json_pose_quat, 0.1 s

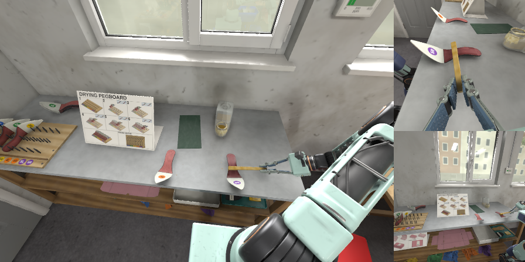R 412 -150 43, 10 81 -58, 96 9 28, 13. Base. Head 6 49. Camera -4 142 764, 66 7 -75, 10 -99 0
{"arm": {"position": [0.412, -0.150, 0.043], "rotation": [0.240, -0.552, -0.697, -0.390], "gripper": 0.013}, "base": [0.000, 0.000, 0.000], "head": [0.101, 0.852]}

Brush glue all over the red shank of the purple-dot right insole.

{"arm": {"position": [0.462, -0.147, 0.050], "rotation": [0.302, -0.587, -0.675, -0.330], "gripper": 0.009}, "head": [0.098, 0.850]}
